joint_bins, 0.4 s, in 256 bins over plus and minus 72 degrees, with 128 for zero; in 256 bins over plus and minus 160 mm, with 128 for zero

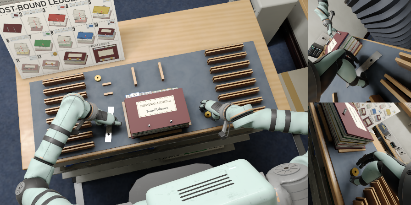R joints 27 67 -61 129 40 -59 66, 340 -192 31, 0 0 -100, 87 50 0, 37, tips 13 15 104, 20 64 105, 5 64 105. L joints 27 43 -35 93 113 -94 -44, 380 185 14, -1 0 -100, 25 97 0, 20, tips 13 -17 90, 14 -62 91, 5 -37 63. Torso joints 378. Base. Camera 57 90 1132, 32 -8 -95, -21 -98 1

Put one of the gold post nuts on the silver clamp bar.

126 126 128 126 124 130 127 116 128 128 128 128 128 128 128 128 128 127 127 128 126 127 129 126 64 128 128 128 128 128 128 128 128 128 128 128 128 128
